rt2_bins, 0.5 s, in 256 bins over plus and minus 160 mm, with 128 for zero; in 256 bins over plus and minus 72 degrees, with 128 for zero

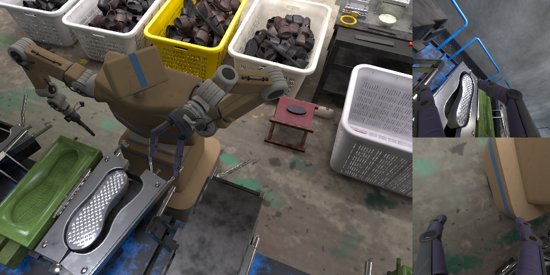R 81 -437 362, -12 30 -95, 35 91 24, 126, tips 0 -74 146, 0 74 147. L 442 267 1011, 94 -29 -18, 0 -52 85, 84, tips 0 1 140, 0 -100 131. Camera 816 571 1694, -56 -23 -80, -39 92 0

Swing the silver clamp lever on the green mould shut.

0 128 128 128 128 128 128 0 128 128 128 128 128 128 166 117 75 112 127 135 84 128 128 128 128 128 128
